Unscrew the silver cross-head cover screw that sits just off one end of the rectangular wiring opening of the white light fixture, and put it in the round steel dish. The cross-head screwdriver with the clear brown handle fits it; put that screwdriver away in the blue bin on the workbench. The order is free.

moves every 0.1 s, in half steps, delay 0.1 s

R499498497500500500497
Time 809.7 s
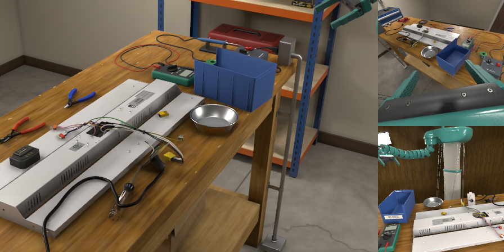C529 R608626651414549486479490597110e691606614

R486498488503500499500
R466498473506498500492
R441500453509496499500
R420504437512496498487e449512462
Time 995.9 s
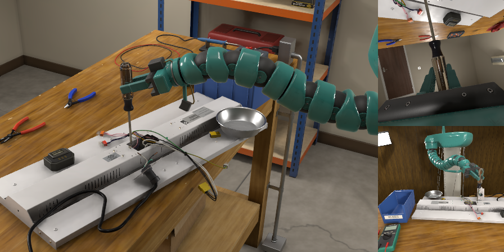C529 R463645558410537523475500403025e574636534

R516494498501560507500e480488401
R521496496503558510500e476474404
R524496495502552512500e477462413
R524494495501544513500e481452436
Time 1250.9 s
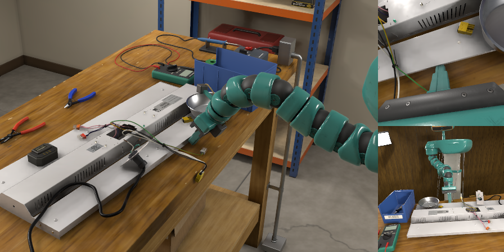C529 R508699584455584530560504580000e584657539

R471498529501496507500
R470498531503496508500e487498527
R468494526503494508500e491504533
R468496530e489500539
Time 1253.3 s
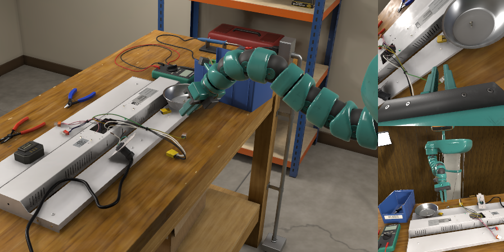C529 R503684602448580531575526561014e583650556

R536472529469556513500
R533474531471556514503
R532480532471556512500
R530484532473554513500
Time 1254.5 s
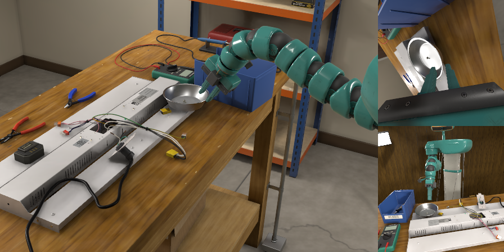C529 R518682622461585535564552444023e585636563

hold
hold
hold
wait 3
R499510504
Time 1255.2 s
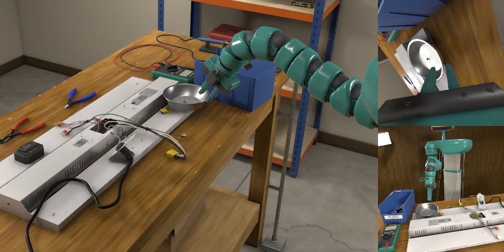C529 R518682622461585536563553443023e585635563

R493522508
R492528510
R493526508
R493520506
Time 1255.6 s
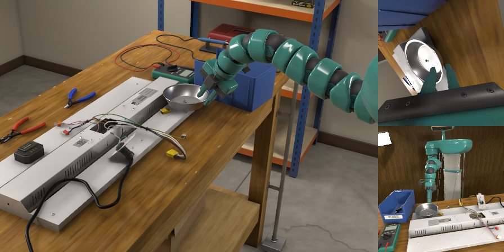C529 R516685623461585536563553443023e584633564

R493514506
R499510504
R499510502
hold
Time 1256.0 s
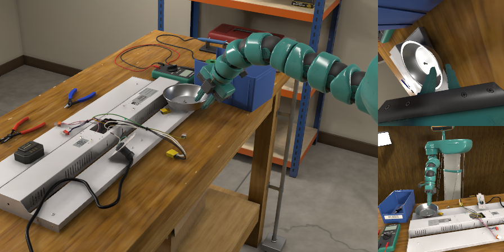C529 R515690625462585535563552443023e583632567

hold
hold
R503500499500500500477
hold
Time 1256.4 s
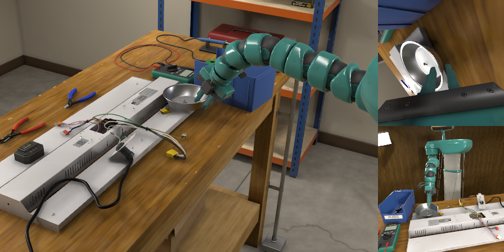C529 R515690625461585536563553443023e583631568

R503498499
hold
hold
hold
R503494497
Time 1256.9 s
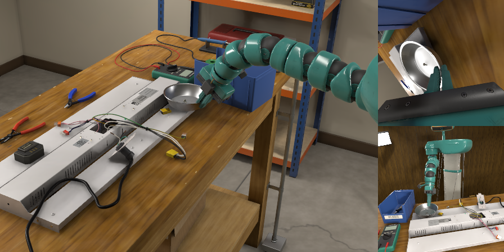C529 R515690625462585535563552443006e584631568

R503490497e500516496
R504484495e501524496
R504484495
R504484495
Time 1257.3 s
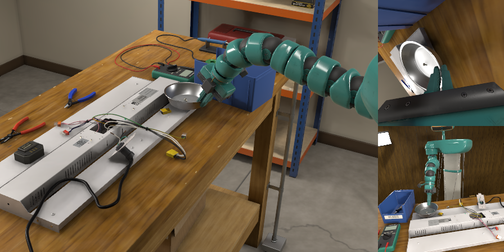C529 R515689625462585535563552443006e584634567

hold
hold
hold
hold
R505496493
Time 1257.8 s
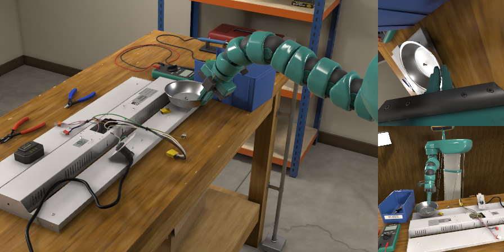C529 R516687625462585535563552443006e584635567

R509496489
R513496484
R519494480
R528496468e517546479
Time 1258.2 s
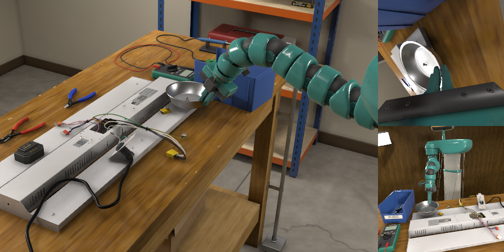C529 R517687623461585535563552443006e585640565

R534494458e525548476
R542496450502502501500e532556479
R544500449
R543508446500500500500
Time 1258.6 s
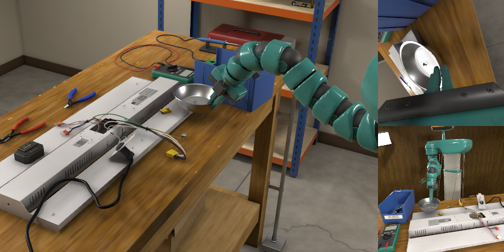C529 R524686614461585536563553443006e591652561

R543514448
R538522455
R530528463
R519530475
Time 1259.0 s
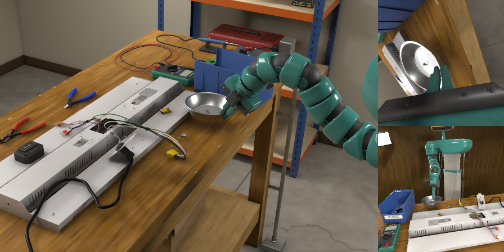C529 R533689604461585537563553443006e599663559

R511526489
R504518495
R503512499500500500516
hold
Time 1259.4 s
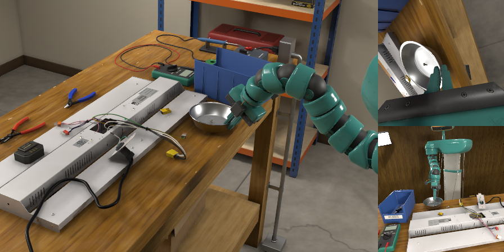C529 R535695600461585536563553443006e603669559

R501500498
hold
hold
hold
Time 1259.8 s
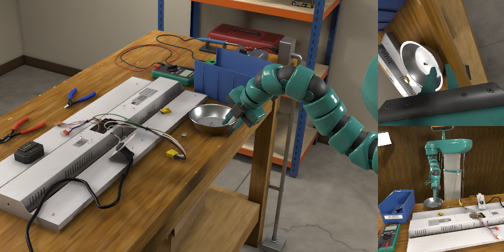C529 R535696600461585536563553443022e603670559

R505488493
R507474483502498501500
R499450465506492500500
R487434447512482498505
